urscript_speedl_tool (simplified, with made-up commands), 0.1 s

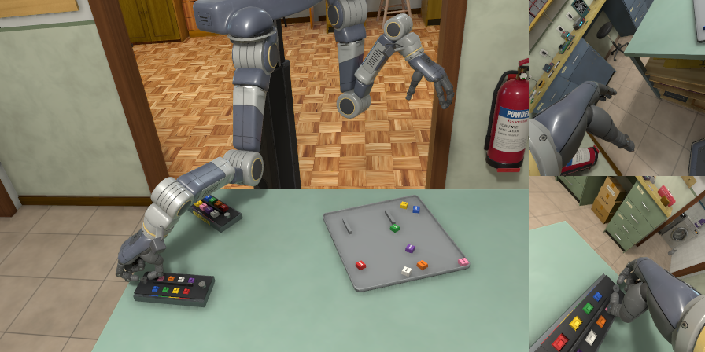R -370 745 735, 0 100 0, -100 0 -7, 10, tips 18 29 106, 18 64 108, 6 44 68, -10 41 60, -22 40 54. L 419 637 1274, 0 100 0, -73 0 69, 96, tips 15 12 123, 21 -106 124, 4 -106 125, -13 -107 122, -28 -104 102. Base. Camera 775, -7 55 83, 99 12 0

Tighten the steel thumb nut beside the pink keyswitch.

right: speedl(in_tool([0.002, -0.002, -0.002, 0.01, -0.04, -1.94]), a=5)
right: rq_move(229)
right: set_thumb([0.000, 0.000, 0.000])
right: set_index([0.000, 0.000, 0.000])
right: set_middle([0.000, -0.007, 0.013])
right: set_ring([0.000, 0.000, 0.000])
right: set_little([-0.008, 0.013, -0.007])
left: speedl(in_tool([0.000, 0.000, 0.000, 0.00, 0.00, 0.00]), a=5)
left: rq_move(0)
left: set_thumb([0.000, 0.000, 0.000])
left: set_index([0.000, 0.000, 0.000])
left: set_middle([0.000, 0.000, 0.000])
left: set_ring([0.000, 0.000, 0.000])
left: set_little([0.000, 0.000, 0.000])
set_base([0.000, 0.000, 0.00])
